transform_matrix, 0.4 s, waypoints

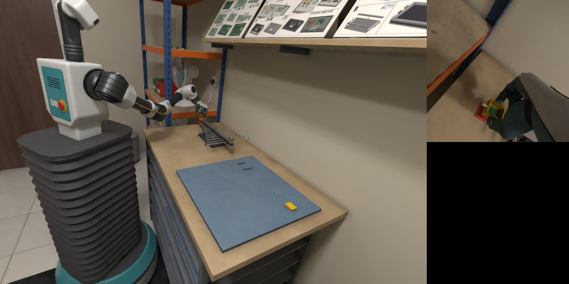R 704 -199 90, 0 0 -100, 82 -57 0, 11, tips 15 28 124, 15 65 125, 6 45 62, -10 42 56, -22 42 51. Base. Camera -499 -873 542, 82 38 -42, 46 -89 9
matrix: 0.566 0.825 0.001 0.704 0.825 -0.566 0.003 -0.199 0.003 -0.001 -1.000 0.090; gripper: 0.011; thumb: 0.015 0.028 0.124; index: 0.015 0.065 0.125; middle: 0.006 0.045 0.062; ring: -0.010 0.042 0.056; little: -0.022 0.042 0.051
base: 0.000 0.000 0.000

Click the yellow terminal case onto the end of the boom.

matrix: 0.566 0.825 0.002 0.704 0.825 -0.566 0.003 -0.199 0.003 0.000 -1.000 0.079; gripper: 0.000; thumb: 0.018 0.058 0.112; index: 0.021 0.034 0.112
